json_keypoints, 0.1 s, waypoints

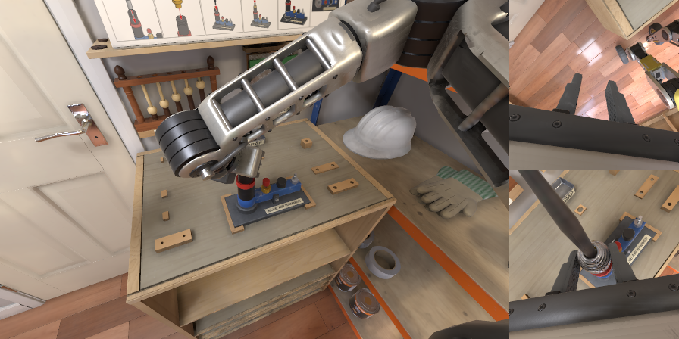R 438 -71 185, 59 -39 -71, -55 -83 -1, 41. L 310 309 239, 0 0 -100, -71 -70 0, 35. Base. Head -13 44. Camera 119 -19 470, 70 -16 -69, -23 -97 0
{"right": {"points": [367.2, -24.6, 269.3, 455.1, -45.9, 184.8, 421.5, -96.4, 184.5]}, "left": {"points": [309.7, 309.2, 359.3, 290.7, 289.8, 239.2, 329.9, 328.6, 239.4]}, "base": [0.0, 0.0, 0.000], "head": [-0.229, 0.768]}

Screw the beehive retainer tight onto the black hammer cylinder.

{"right": {"points": [375.9, -13.8, 269.6, 455.5, -52.8, 184.9, 421.0, -89.3, 184.2]}, "left": {"points": [310.3, 309.4, 359.0, 291.4, 289.8, 238.9, 330.2, 328.8, 239.1]}, "head": [-0.239, 0.768]}
